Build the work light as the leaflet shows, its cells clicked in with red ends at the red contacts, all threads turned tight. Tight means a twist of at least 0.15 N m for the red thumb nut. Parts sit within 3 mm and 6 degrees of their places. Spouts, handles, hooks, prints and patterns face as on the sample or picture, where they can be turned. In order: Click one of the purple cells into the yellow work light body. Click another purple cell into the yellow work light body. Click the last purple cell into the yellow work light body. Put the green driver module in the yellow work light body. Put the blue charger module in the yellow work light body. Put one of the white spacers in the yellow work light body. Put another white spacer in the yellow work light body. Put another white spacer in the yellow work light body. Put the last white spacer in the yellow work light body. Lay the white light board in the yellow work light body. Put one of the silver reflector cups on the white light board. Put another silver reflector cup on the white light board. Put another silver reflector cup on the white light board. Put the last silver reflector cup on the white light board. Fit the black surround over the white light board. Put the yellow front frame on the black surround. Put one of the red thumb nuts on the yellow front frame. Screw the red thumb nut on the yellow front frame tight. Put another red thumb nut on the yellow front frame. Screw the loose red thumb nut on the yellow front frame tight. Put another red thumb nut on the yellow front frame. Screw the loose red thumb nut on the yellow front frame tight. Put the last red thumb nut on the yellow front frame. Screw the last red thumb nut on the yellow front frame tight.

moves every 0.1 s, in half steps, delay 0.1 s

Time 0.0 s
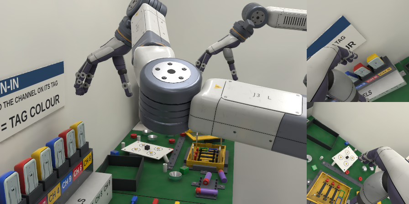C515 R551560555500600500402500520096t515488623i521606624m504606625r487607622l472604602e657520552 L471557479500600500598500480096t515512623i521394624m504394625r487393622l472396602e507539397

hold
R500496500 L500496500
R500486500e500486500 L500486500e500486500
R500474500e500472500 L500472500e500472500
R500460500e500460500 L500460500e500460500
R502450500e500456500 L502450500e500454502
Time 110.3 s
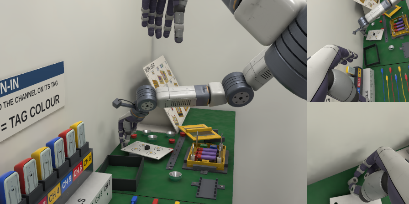C515 R472631588488599493453500588005t515532624i515561625m507543574r490540566l478539560e573576576 L509519447500600500523500403096t515512623i521394624m504394625r487393622l472396602e551518370

Rt500502500
Rt500503499i500496499
Rt501507498i501493497m500500497r500500497l501500497
hold
Rt501509498i501492498m500500497r500500497
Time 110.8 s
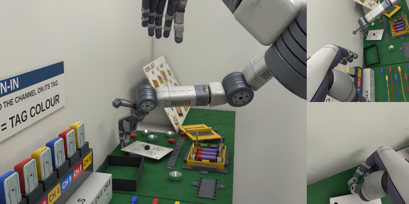C515 R472631588488599493453500588002t515533624i516558626m507543573r490540565l479539559e573576576 L509519447500600500523500403096t515512623i521394624m504394625r487393622l472396602e551518370

Rm500500497r500500497l501500497
Rm500500497
Rm500500497r500500497
R500498500m500500497r500501497l500501498
R500482500e500494510
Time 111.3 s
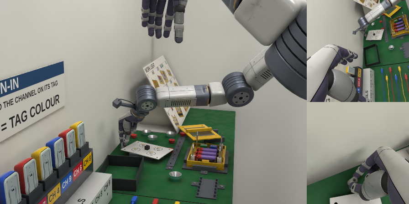C515 R472631588488599493453500588002t515534625i516558626m507543568r490540560l479539555e573576576 L509519447500600500523500403096t515512623i521394624m504394625r487393622l472396602e551518370

R502460500m500501498e501494518
R520438500500490500500
R549428499500478500500m500501498r499501499l500501499
R581442499500460500500
R606462499500444498500
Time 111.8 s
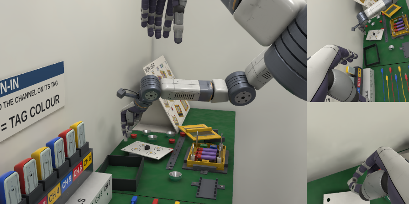C515 R476621588488599493447500585002t515534625i516558626m507545565r490541558l479540553e578576582 L508519447500600500523500403096t515512623i521394624m504394625r487393622l472396602e551518370

R620476498500434498500e630500600
R619478496500430500500e629476602
R619478494500428500500
R619478494498428498500
R619478494498430498500
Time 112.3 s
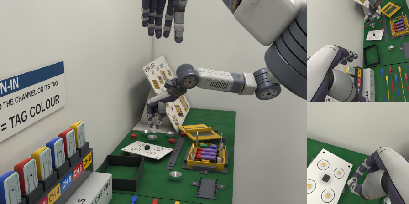C515 R504613587493599489411499545002t515534625i516558626m507545564r490542558l479541552e609574606 L509519447500600500523500403096t515512623i521394624m504394625r487393622l472396602e551518370

R619478494498430498500
R615480495498438500500
R607482496498450500500
R585490497498468498500
R555500498498484498500
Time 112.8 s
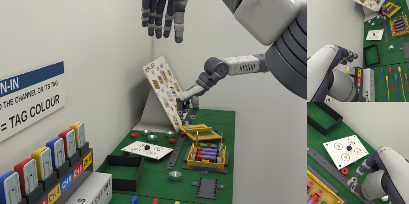C515 R533608585500599487400500493002t515534625i516558626m507545564r490542558l479541552e633550625 L509519447500600500523500403096t515512623i521394624m504394625r487393622l472396602e552518370

R526506499
hold
hold
R500500502
hold
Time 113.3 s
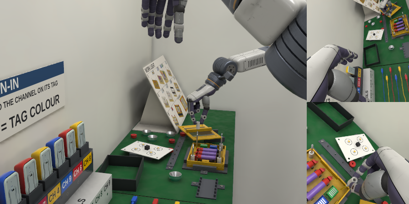C515 R541608585502599486401500485002t515534625i516558626m507545564r490542558l479541552e637542628 L509519447500600500523500403096t515512623i521394624m504394625r487393622l472396602e551518370

R500504502
R498514502
R499524504
R498528502
R500532502
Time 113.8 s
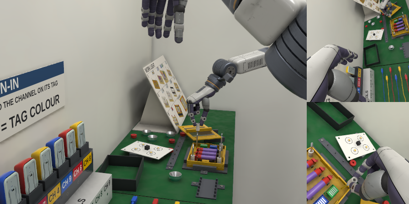C515 R541610585502599486401500486002t515534625i516558626m507545564r490542558l479541552e637543628 L509519447500600500523500403096t515512623i521394624m504394625r487393622l472396602e551518370

R500542500
R500554500
R500558500
R500554500
R500542500
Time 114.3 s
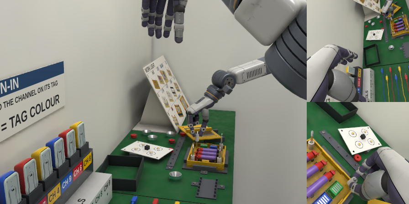C515 R540621586502599486401500486002t515534625i516558626m507545564r490542558l479541552e637550624 L509519447500600500523500403096t515512623i521394624m504394625r487393622l472396602e551518370

R500526500
hold
hold
R500502500
hold
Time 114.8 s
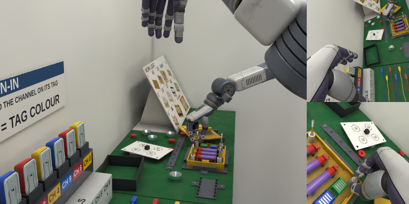C515 R541627585502599486401500486002t515534625i516558626m507545564r490542558l479541552e637554623 L509519447500600500523500403096t515512623i521394624m504394625r487393622l472396602e551518370

Rt501507498i501493497r500501500
Rt500503499i500497499
Rt500499500i500501500r500499500
Rt500497500i500503500r500499500
Rt500496500i499505500
R500500500t500494500i499507500m500500502r500500502l500499502
